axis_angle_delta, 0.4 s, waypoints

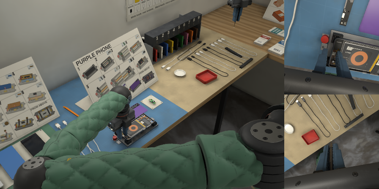R 713 -527 305, 0 0 -100, -32 -95 0, 9. L 652 252 37, 0 0 -100, 7 -100 0, 20. Base. Camera -91 758 994, 59 -49 -64, -64 -77 0

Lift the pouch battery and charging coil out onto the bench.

right position: 0.0 0.2 0.0; gripper: 0.0
left position: 0.1 -1.1 0.1; rotation: -0.97 0.13 0.19 0.2; gripper: 2.2
base: 0.0 0.0 0.1
